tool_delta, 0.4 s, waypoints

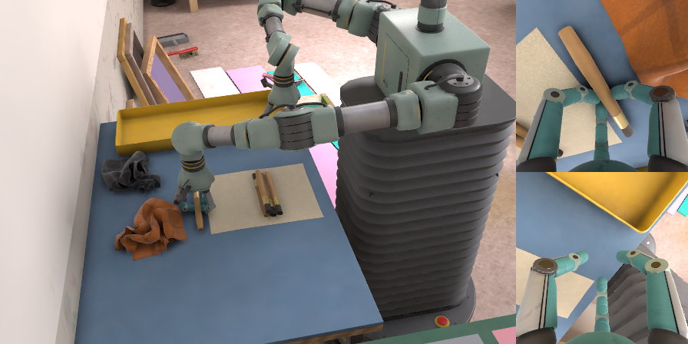R 34 885 1334, 0 100 0, 99 0 16, 48, tips 0 -32 147, 28 16 146, -28 16 147. L -208 960 1059, 0 100 0, -98 0 -21, 14, tips 0 22 133, 8 -6 132, -10 -7 131. Base. Camera 961, -3 62 78, 100 5 0

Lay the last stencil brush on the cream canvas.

R500500500t500500500i500500500m500500500 L500499483500500500486t500495497i499504498m499502500 B500500500
